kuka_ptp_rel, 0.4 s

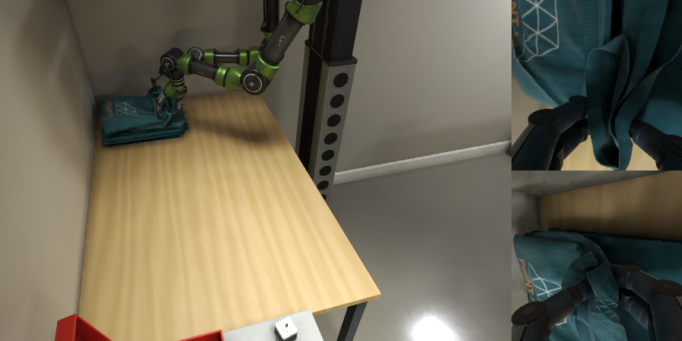R joints 12 -10 102 44 -21 131, 579 -280 931, 60 0 -80, -80 -9 -60, 3, tips 0 -7 142, 12 14 145, -12 13 145. L joints -36 22 77 2 -101 36, 578 -84 930, 60 0 -80, -80 0 -60, 3, tips 0 21 143, 12 0 144, -12 3 145. Torso joints 729. Base. Camera 573 1290 1716, -22 -74 -64, -96 28 1

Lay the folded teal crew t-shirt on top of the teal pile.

R: PTP_REL {A1 -0.28, A2 -0.11, A3 0.04, A4 -1.79, A5 0.25, A6 1.98}
R: GRIP(0.0)
L: PTP_REL {A1 -0.04, A2 -0.20, A3 0.16, A4 0.12, A5 -0.12, A6 0.08}
L: GRIP(0.0)
